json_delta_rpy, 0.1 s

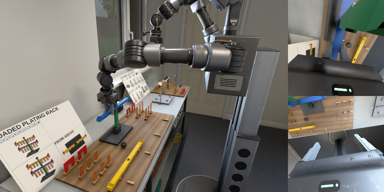R 455 -51 510, 0 0 -100, 0 -100 0, 110. L 650 220 210, -2 -13 -99, -100 8 1, 22. Base. Camera 195 1021 654, 28 -89 -36, -95 -30 1

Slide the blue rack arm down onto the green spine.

{"left": {"position": {"x": -0.4, "y": 0.0, "z": -5.7}, "grip": 0.00}}
